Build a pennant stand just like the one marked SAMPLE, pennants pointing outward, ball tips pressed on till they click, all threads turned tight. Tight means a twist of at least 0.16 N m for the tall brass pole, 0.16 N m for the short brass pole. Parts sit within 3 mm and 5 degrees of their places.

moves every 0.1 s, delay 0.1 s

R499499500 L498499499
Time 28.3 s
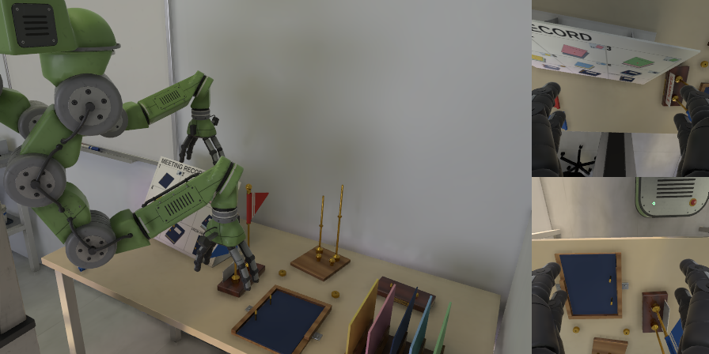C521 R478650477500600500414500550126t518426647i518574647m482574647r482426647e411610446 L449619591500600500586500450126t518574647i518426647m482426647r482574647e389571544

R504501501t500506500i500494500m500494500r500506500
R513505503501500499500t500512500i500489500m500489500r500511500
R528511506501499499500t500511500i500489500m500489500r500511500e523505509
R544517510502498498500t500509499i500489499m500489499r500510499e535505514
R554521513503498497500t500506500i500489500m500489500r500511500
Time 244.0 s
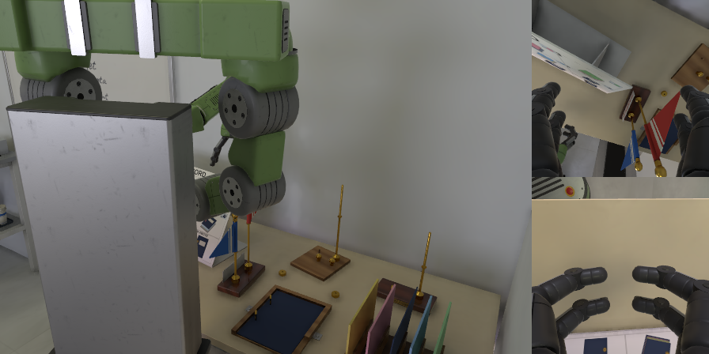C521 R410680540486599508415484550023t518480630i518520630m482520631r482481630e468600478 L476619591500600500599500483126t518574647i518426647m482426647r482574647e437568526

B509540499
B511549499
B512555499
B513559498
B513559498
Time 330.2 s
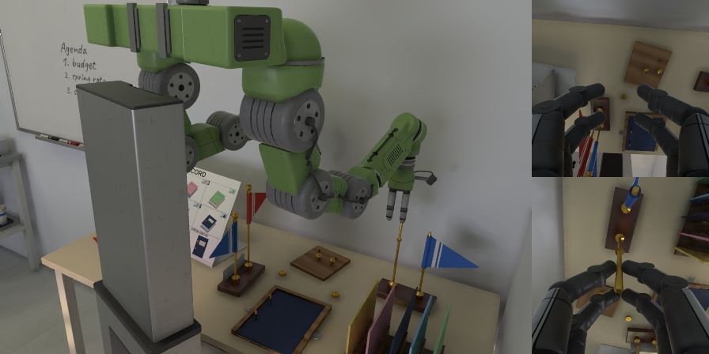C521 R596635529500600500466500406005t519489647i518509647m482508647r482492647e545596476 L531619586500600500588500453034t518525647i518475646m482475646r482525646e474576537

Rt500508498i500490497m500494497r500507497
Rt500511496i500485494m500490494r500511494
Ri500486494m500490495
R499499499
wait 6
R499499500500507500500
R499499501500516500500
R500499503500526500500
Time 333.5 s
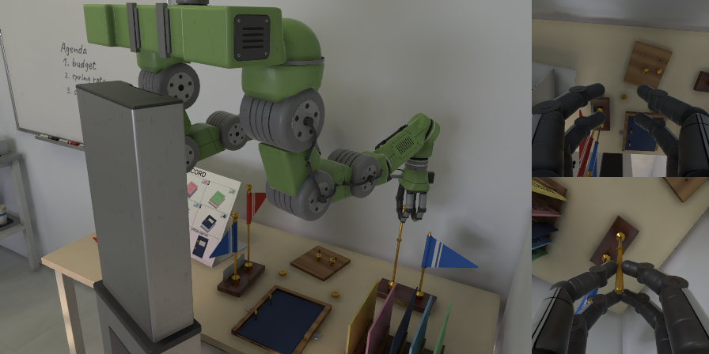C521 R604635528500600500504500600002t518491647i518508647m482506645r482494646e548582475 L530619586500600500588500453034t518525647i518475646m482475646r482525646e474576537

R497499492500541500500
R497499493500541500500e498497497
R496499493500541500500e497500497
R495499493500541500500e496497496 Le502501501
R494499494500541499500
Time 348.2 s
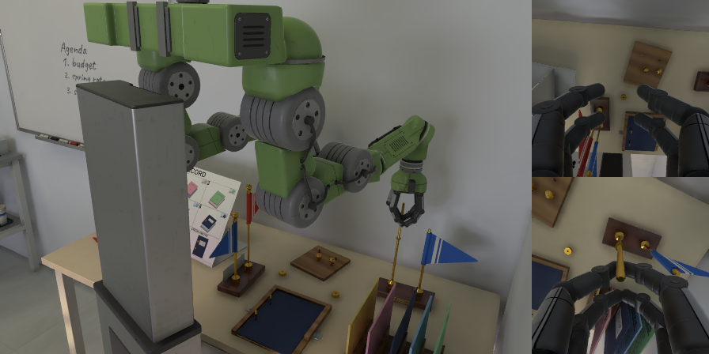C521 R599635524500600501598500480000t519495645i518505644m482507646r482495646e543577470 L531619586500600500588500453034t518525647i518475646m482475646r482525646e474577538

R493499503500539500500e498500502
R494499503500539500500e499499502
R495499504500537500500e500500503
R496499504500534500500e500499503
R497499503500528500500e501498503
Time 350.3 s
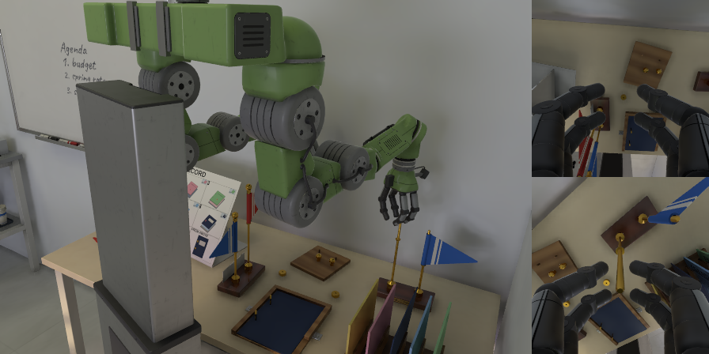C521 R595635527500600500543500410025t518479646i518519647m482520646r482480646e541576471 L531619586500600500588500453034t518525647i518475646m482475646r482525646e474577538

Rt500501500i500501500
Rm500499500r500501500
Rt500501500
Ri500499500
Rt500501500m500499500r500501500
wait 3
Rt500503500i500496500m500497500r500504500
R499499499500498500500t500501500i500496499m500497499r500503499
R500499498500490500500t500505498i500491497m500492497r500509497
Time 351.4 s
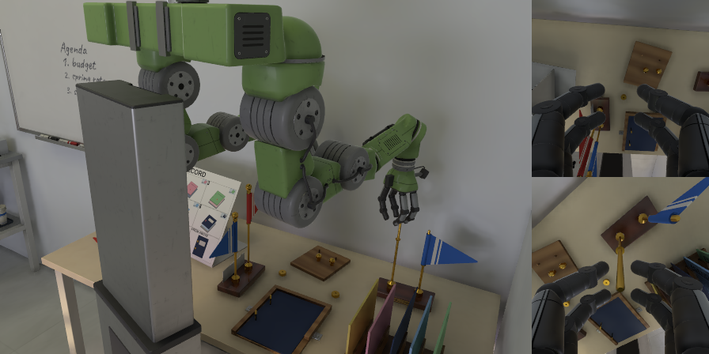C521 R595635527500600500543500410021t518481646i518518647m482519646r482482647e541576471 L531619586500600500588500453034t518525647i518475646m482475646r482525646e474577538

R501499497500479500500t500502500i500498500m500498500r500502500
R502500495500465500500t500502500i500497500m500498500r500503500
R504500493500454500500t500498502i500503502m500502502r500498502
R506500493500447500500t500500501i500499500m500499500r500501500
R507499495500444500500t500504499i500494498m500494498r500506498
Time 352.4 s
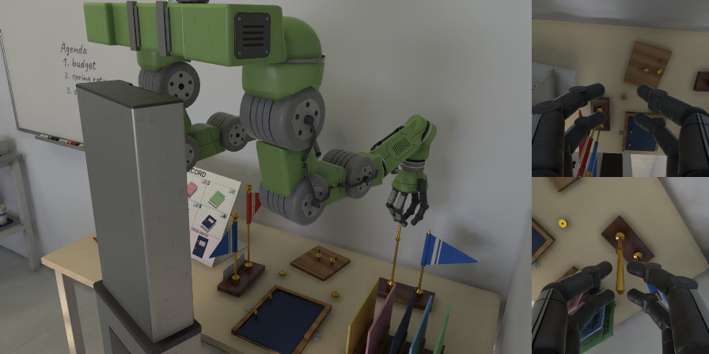C521 R601635525500600500590500544015t518484647i518515646m482516646r482485646e545582472 L531619586500600500588500453034t518525647i518475646m482475646r482525646e474577538

R505499505500442500500
R504499506500442500500
R502499507500442500500
R500499508500443500500
R498499508500443500500
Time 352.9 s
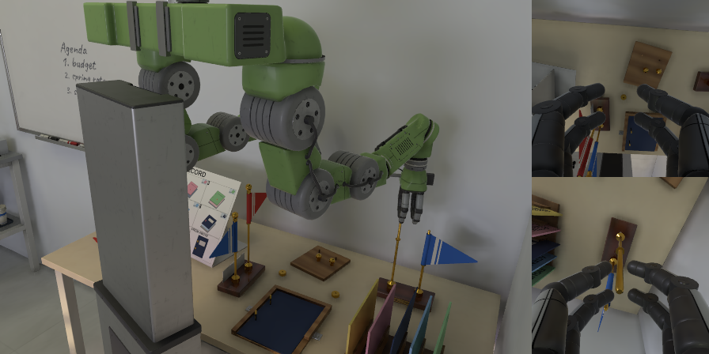C521 R604635529500600500508500600016t518484647i518515646m482516647r482484646e548584475 L531619586500600500588500453034t518525647i518475646m482475646r482525646e474577537

R497499508500442500500
R495499507500442500500
R494498506500443500500
R492499504500443500500
R491499503500442500500
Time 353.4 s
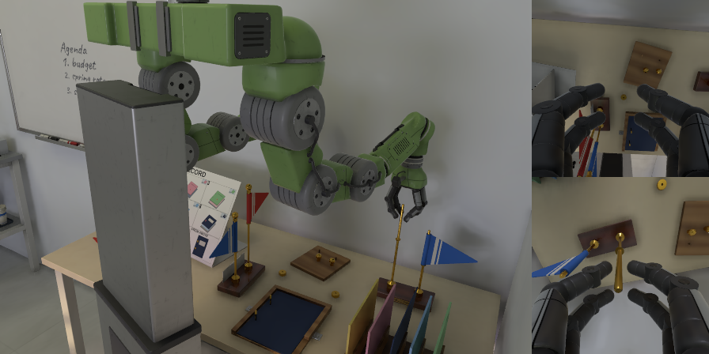C521 R602635533500600500419500558016t518484647i518515646m482516647r482484646e548586478 L531619586500600500588500453034t518525647i518475646m482475646r482525646e474577537

R490499501500442500500
R490499500500442500500
R491500498500443500500
R491500496499445500500
R492500495499449500500
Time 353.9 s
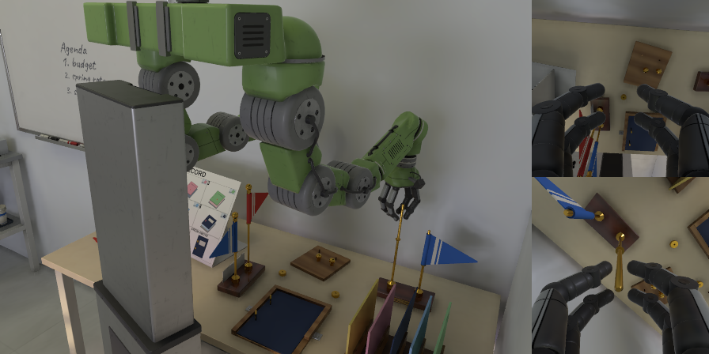C521 R598635533500600500408500460016t518484647i518515646m482516647r482484646e546591478 L531619586500600500588500453034t518525647i518475646m482475646r482525646e474577537

R494499495500459500500
R496499496500470500500
R498499497500483500500
hold
hold
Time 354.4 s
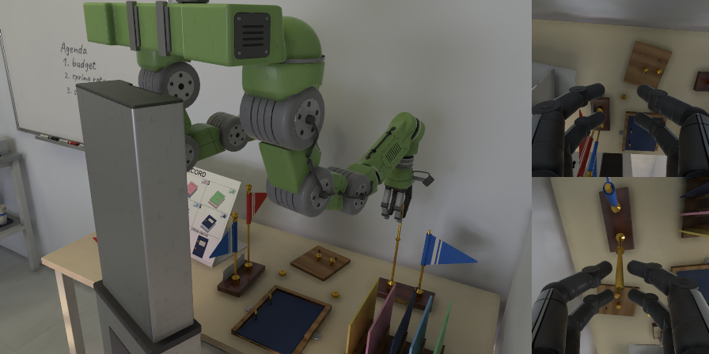C521 R596635531501600500444500417016t518484647i518515646m482516647r482484646e545594477 L531619586500600500588500453034t518525647i518475646m482475646r482525646e474577538

hold
Rt500505500i500496500m500495500r500504500
hold
Rt500505500i500496500m500495500r500504500
Rt500505500i500495500m500495500r500504500
Rt500505500m500495500r500504500
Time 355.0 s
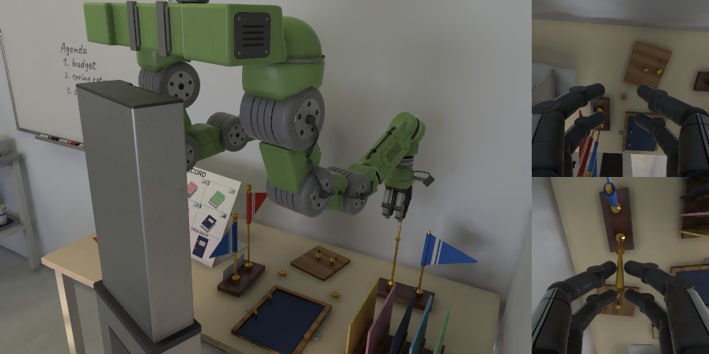C521 R596635531500600500443500418007t518489647i518512646m482511647r482488646e545594477 L531619586500600500588500453034t518525647i518475646m482475646r482525646e474577538

Rt500501500i500495500m500495500r500504500
Ri500500499m500495500r500504500
Rt500499499i500500499r500504500
Rt500504498i500496498m500498498r500502499
Rt500508497i500491497m500493496r500506497
Rt500511496i500486495m500488494r500511494
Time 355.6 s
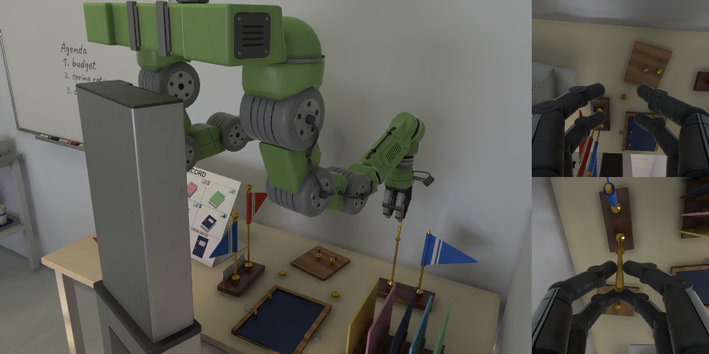C521 R596635531500600500443500418004t518490647i518510646m482506647r482493647e545594477 L531619586500600500588500453034t518525647i518475646m482475646r482525646e474577538

Rm500489495r500510495
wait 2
R499499500500507500500t500509496
R500499501500515500500
R501499502500525500500
R502499503500532500500
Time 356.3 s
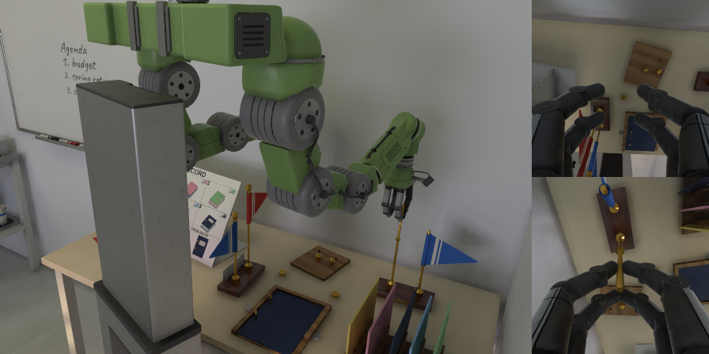C521 R596635532500600500435500424002t518491647i518509647m482505646r482493646e545593477 L531619586500600500588500453034t518525647i518475646m482475646r482525646e474577537

R503499503500536500500
R504499502501538500500
R505499501501539499500
R505499500500540499500
R505499499500540500500
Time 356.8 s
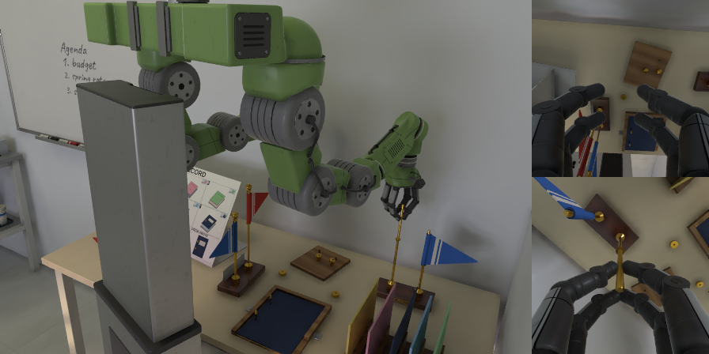C521 R598635533500600500403500477002t518491647i518509647m482505646r482493646e546589478 L531619586500600500588500453034t518525647i518475646m482475646r482525646e474577537

R505499499500540500500
R505499498500539499500
R504499497500539499500
R504499496501539500500
R504499495501539500500e503496499
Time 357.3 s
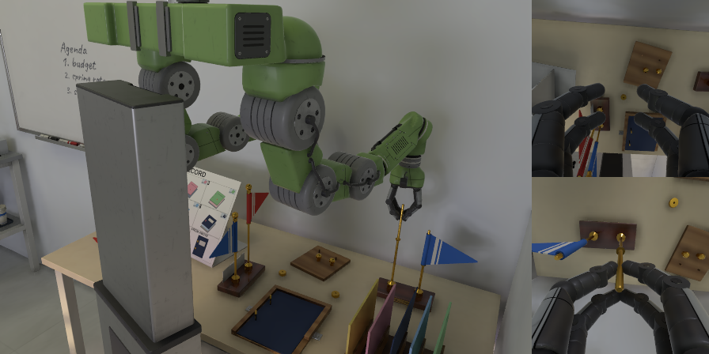C521 R602635533500600499411501546002t518491647i518509647m482505646r482493646e548585479 L531619586500600500588500453034t518525647i518475646m482475646r482525646e474577537

R503499495500538500500e503498499
R502499494500535499500
R501499495500529500500
R500499496500521500500
R499499498500511500500
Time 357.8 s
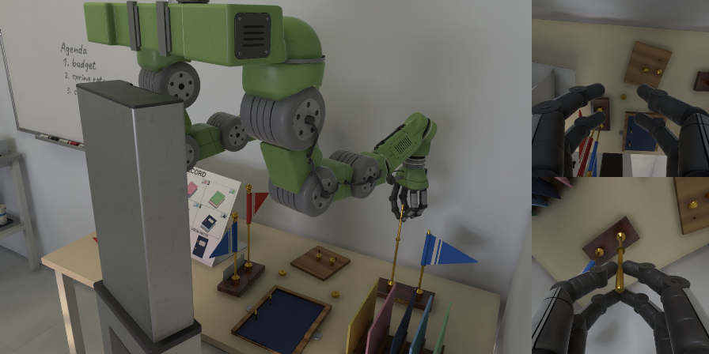C521 R604635531500600500456500590002t518491647i518509647m482505646r482493646e549583477 L531619586500600500588500453034t518525647i518475646m482475646r482525646e474577538

hold
hold
R499499498500507500500
R500499497500515500500
R500499496500524500500
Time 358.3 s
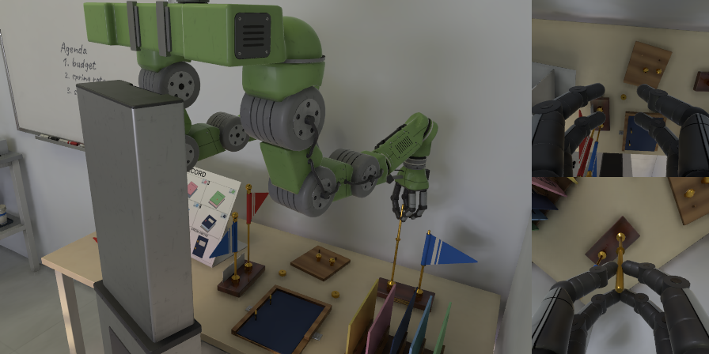C521 R604635530500600500468500595002t518491647i518509647m482505646r482493646e549583477 L531619586500600500588500453034t518525647i518475646m482475646r482525646e474577537

R499499494500531500500
R499499493500535499500i499487494
R498499493500537499500
R497499493500538500500
R496499493500539500500
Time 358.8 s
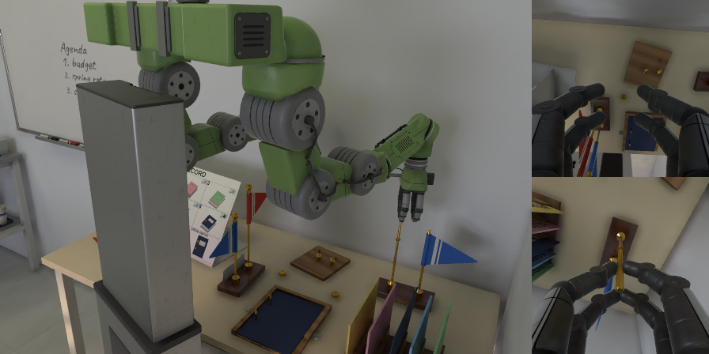C521 R604635528500600500522500598002t518491647i518509647m482505646r482493646e548581475 L531619586500600500588500453034t518525647i518475646m482475646r482525646e474577538

R496499494500539500500
R495499494500538500500i499487494
R495499495500537500500i499487494e497498497
R495499496500534500500i499487494
R495499497500527500500i499487494
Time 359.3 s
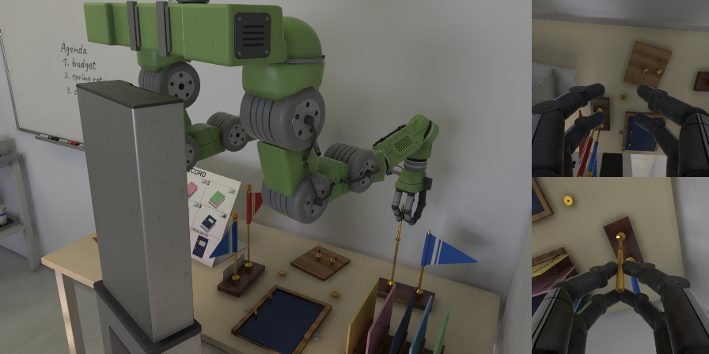C521 R602635525500600500579500562002t518491647i518509647m482505646r482493646e546579473 L531619586500600500588500453034t518525647i518475646m482475646r482525646e474577538

R496499498500520500500i498487494
R497499498500511500500i498487494
Rt501508497i498486494
Ri498486494
R499499499i498486494
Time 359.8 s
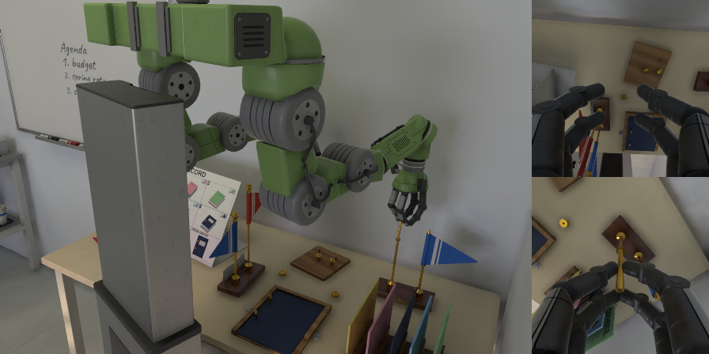C521 R601635525499600500594501535002t518491647i518509647m482505646r482493646e545578472 L531619586500600500588500453034t518525647i518475646m482475646r482525646e474577538

R499499499500501500500i498486494
R498499499500507499500i498486494
R496499498501514499500i498487494
R495499498501523500500t501509496i498487494
R494499498500530500500i498487494
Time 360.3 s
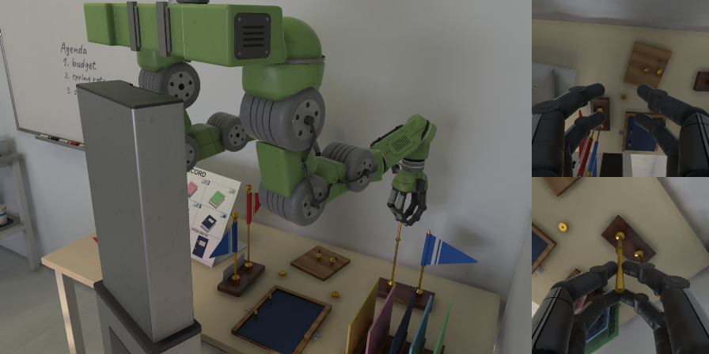C521 R601635525500600500597500526002t518491647i518509647m482505646r482493646e544577471 L531619586500600500588500453034t518525647i518475646m482475646r482525646e474577537

R493499499500535500500i498486494
R493499500500537500500i498487494
R493499500500537500500i498486494
R493499501500537500500i498486494
R493499502501537500500i498486494
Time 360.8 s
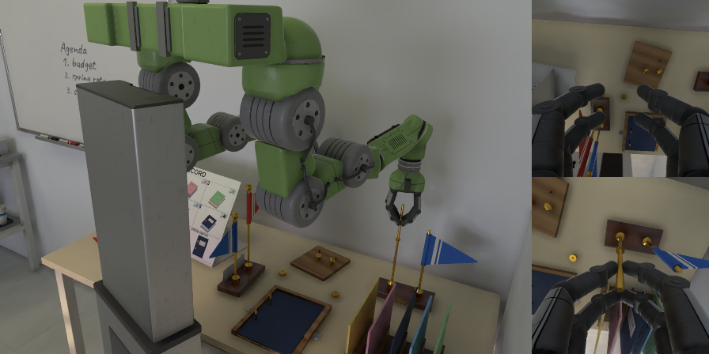C521 R598635525500600500594500466002t518491647i518509647m482505646r482493646e542574470 L531619586500600500588500453034t518525647i518475646m482475646r482525646e474577538

R494499503501537500500i498486494
R495499503500536500500i498486494
R496499504500534499500i498486494
R497499503500527499500i498486494
R497499502500520500500i498486494
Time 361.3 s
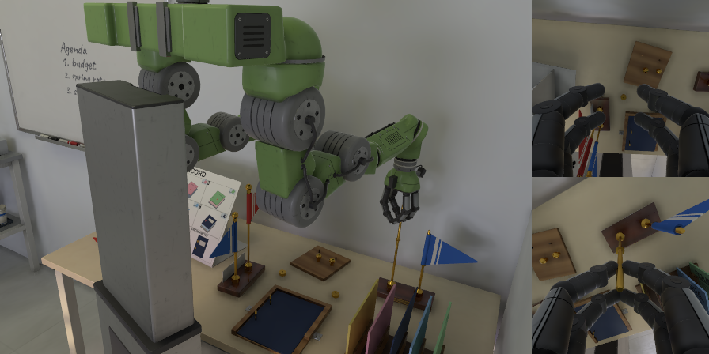C521 R596635526500600501555500416002t518491647i518509647m482505646r482493646e541571471 L531619586500600500588500453034t518525647i518475646m482475646r482525646e474577538

R498499501500511500500i498486494
Ri498486494
R499499499i498486494
Ri498486494
Rt500506498i499490496m500492497r500507497
Rt500502499i500496499m500497499r500502499
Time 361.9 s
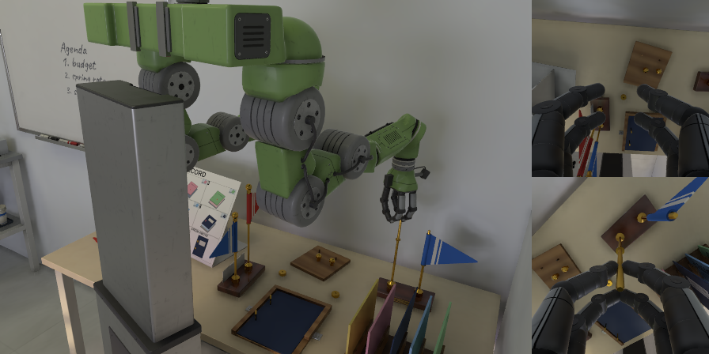C521 R595635527500600500538500408002t518491647i518509647m482505646r482493646e541570471 L531619586500600500588500453034t518525647i518475646m482475646r482525646e474577538

Rt500499500i500501500m500501500r500499500
Rt500499500i500501500m500501500r500499500
Rt500498500i500502500m500502500r500498500
Rt500498500i500502500m500502500r500498500
Rt500495500i500505500m500507500r500494500
Rt500490499i500510499m500513500r500489500
Rt500486499i500514499m500517500r500484500
Rt500488499i500513499m500515500r500486500
Ri500508500
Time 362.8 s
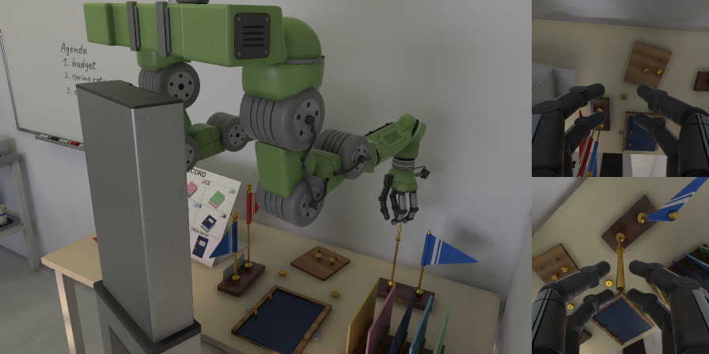C521 R595635527500600500538500408024t518479647i518520647m482518646r482482646e541570471 L531619586500600500588500453034t518525647i518475646m482475646r482525646e474577538

Rt500497500
hold
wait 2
R499498499e502502501
R499494499e502504501 Le502500501
R499481499
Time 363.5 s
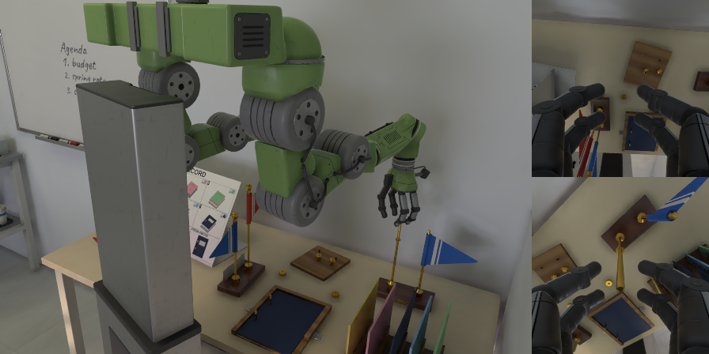C521 R595635527500600500538500408039t518472646i518527646m482527646r482473646e541570471 L531619586500600500588500453034t518525647i518475646m482475646r482525646e474577538

R498468498500498500500
R496464494499492498500
R492470489497485496500
R488485484494475494500
R485500480491467493500
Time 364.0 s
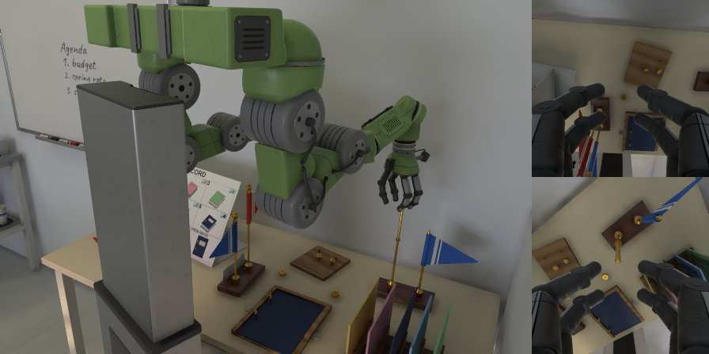C521 R594622525504600499548498412039t518472646i518527646m482527646r482473646e538566469 L531619586500600500588500453034t518525647i518475646m482475646r482525646e474577538

R483512480489463493500
R483518483489463493500
R482525489488463493500
R482531494486463494500
R484538501484463494500
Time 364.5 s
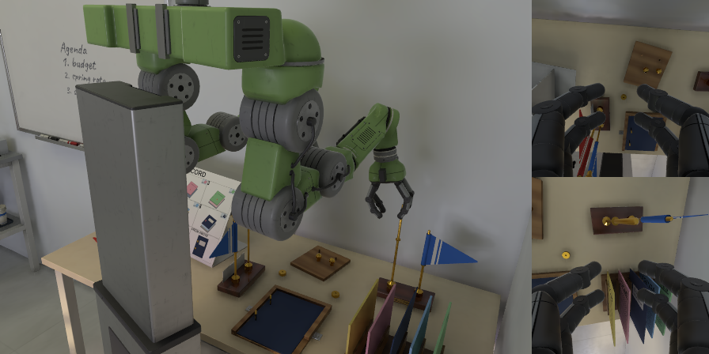C521 R587627516521597491588477459039t518472646i518527646m482527646r482473646e527579462 L530618586500600500588500453034t518525647i518475646m482475646r482525646e474577538

R486543507484464494500
R487549514483465495500
R490552519482465495500
R495553524481465495500
R500553525480466495500
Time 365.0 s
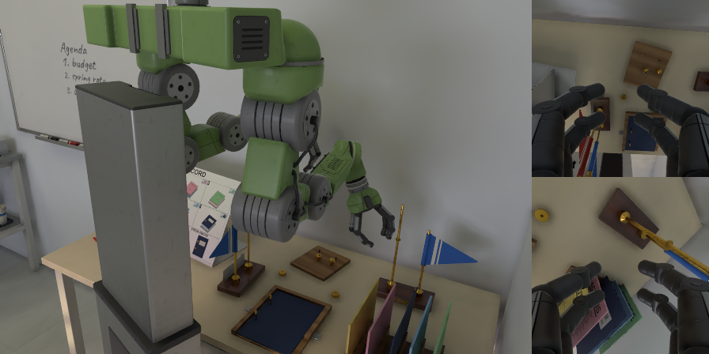C521 R580650521540590482589465528039t518472646i518527647m482527646r482473646e520592463 L531618586500600500588500453034t518525647i518475646m482475646r482525646e474577538

R507548524478467495500
R512543520477468496500
R517534513476470496500
R519526507477473497500
R517517502482480498500
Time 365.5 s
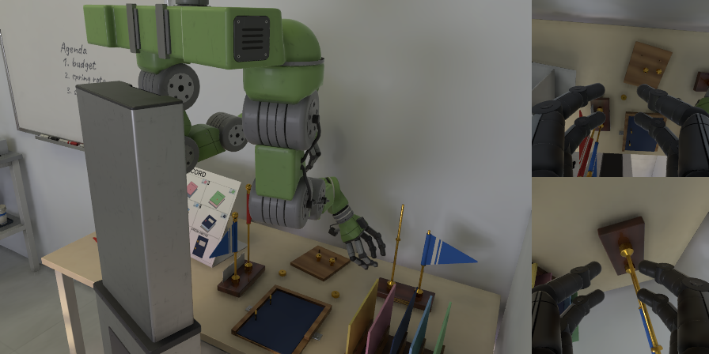C521 R585674531560576476554484583039t518472646i518527647m482527646r482473646e522599478 L531619586500600500588500453034t518525647i518475646m482475646r482525646e474577538

R513509499488487498500
R507503498494493499500
hold
hold
hold
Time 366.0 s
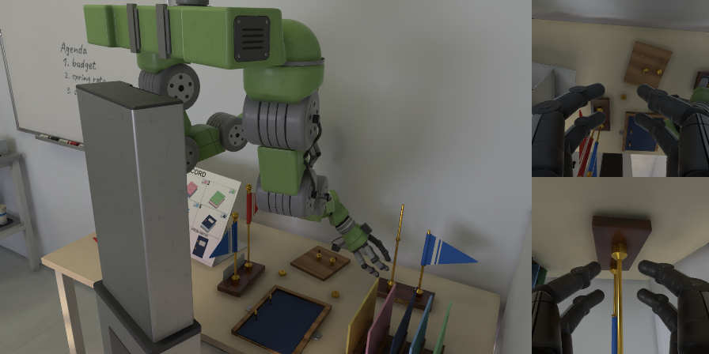C521 R591679532568569475534501594039t518472646i518527647m482527646r482473646e524599484 L530619586500600500588500453034t518525647i518475646m482475646r482525646e474577538

R501501497501497500500t500502500i500498500m500498500r500502500
R502503495501493500500t500503499i500495499m500496499r500504499
R504505492500487500500t500502500i500498500m500499500r500501500
R506506492500483500500t500502500i500496500m500497500r500503500
R506507490500480499500t500505499i500492498m500493499r500507499
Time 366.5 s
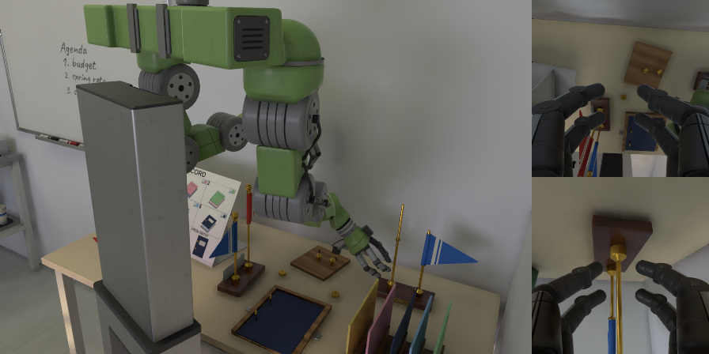C521 R592680531569570482525500597034t518474646i518524646m482525646r482475646e523602478 L531619586500600500588500453034t518525647i518475646m482475646r482525646e474577538

R506506491501480499500t500500501i500501501m500501501r500500501
R506507493500480499500i500503501
R508507495500480500500t500497501m500504501r500496501
R508508496500480500500
R508508497501481500500
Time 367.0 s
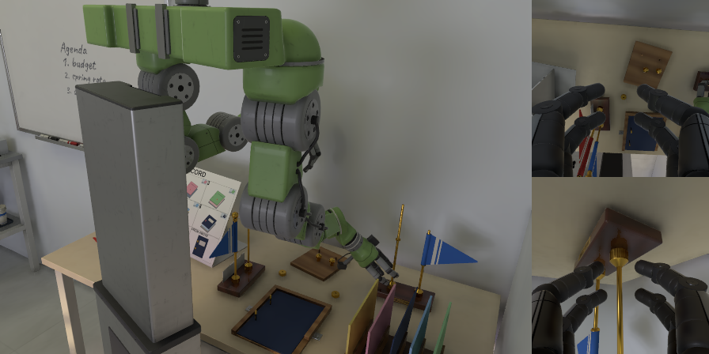C521 R596684529572570507490500600033t518475647i518524647m482525647r482476647e520608462 L530618586500600500588500453034t518525647i518475646m482475646r482525646e474577538

R508508499501485499500
R509509500500489499500
R508508500500493500500
R506506501
R503503500
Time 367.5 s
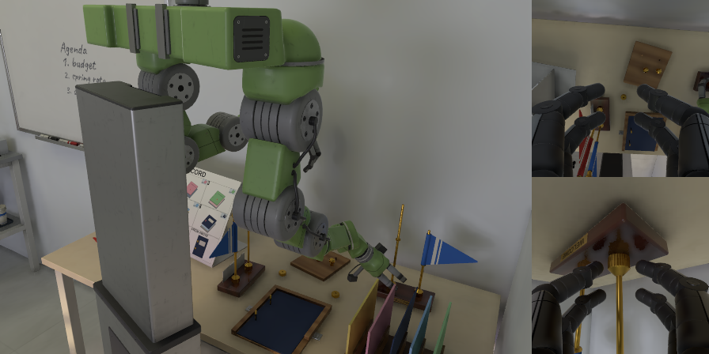C521 R601688529568569524467500594035t518474647i518525647m482525647r482475646e520609457 L531618586500600500588500453034t518525647i518475646m482475646r482525646e474577538

hold
hold
hold
Rt500503500i500496500m500497500r500503500
Rt500505500i500494500m500495500r500505500
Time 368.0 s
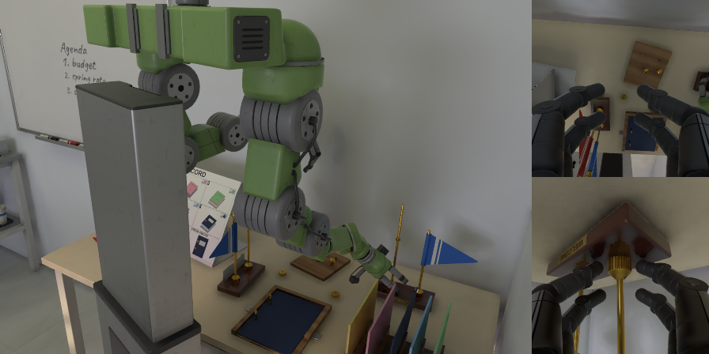C521 R601689529568569525466500594035t518474647i518525647m482525647r482475646e521610457 L531619586500600500588500453034t518525647i518475646m482475646r482525646e474577538

Rt500505500m500495500
Rt500505500i500494500m500495500r500505500
Rt500505500i500494500m500495500r500505500
Rt500501500i500499500m500495500r500505500
Rm500495500r500505500
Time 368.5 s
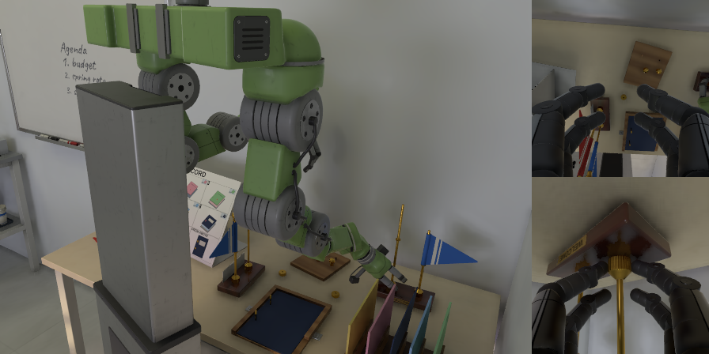C521 R601689529568569525466500594023t518480647i518519648m482518647r482482647e521609457 L531619586500600500588500453034t518525647i518475646m482475646r482525646e474577538

Rm500495500r500505500
Ri500499499m500495500r500505500
Rm500495500r500505500
Rm500495500r500505500
Rm500495500r500505500
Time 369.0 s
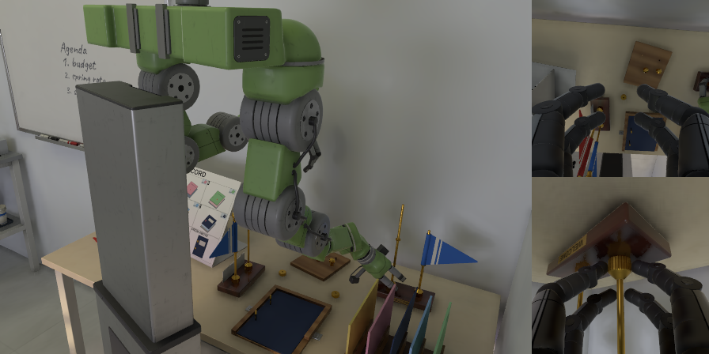C521 R601689529568569525466500594024t518480647i518520647m482511647r482489647e521609457 L531619586500600500588500453034t518525647i518475646m482475646r482525646e474577538

Rm500494500r500505500
Rm500495500r500505500
Rt500511496i500485494m500487493r500513493
Rt500521491i500471487m500475484r500525484
Rt500528486i500462478m500466474r500534475
Ri500463479m500467476
Ri500463479
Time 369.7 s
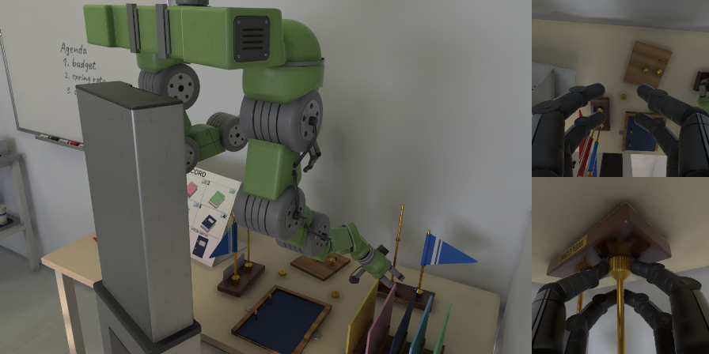C521 R601690529568569525466500594019t518482646i518517646m482505645r482495645e521610457 L531619586500600500588500453034t518525647i518475646m482475646r482525646e474577538

Rt500521491i500470486m500474484r500526484
Rt500514495i500479492m500483491r500517491
Rt500512496i500482494m500485493r500514493
Ri500482493m500485492
R500499500
hold
Rt500514494i500480492m500483491r500517491
Rt500517493i500476490m500479488r500520489
Rt500520491i500473487m500476485r500524486
Rt500522490i500469485m500473483r500527483
Rt500525488i500466482m500470480r500530480
Rt500527486i500463479m500467477r500533477
hold
hold
Rt500526487
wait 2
R500499500500505499500
R500499500500509499500
R500499500500511500500
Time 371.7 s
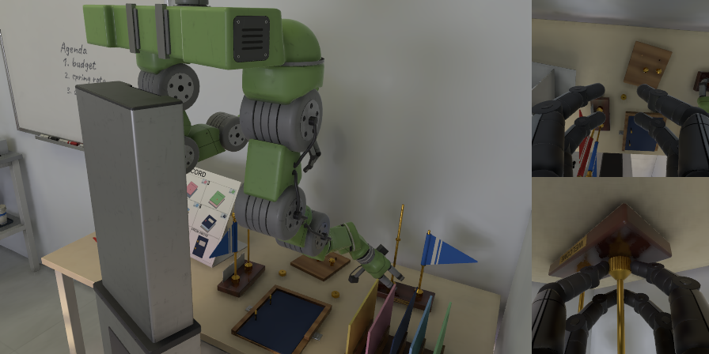C521 R601689529569569522470500595019t519482646i518517646m482505645r482495645e521610458 L530618586500600500588500453034t518525647i518475646m482475646r482525646e474577538

R500498500501510500500
R500498500501507500500
hold
R500498500500501500500
hold
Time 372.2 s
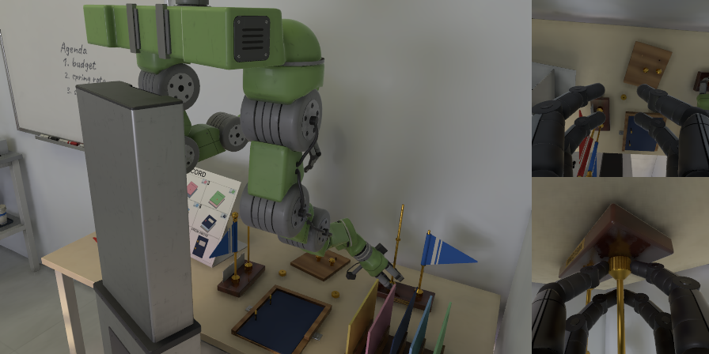C521 R601689529571569514481499598019t519482646i518517646m482505645r482495645e522609462 L531619586500600500588500453034t518525647i518475646m482475646r482525646e474577538

hold
R500499500500503500500
R500499500500505500500
R500498500500509500500
R500498499501512500500
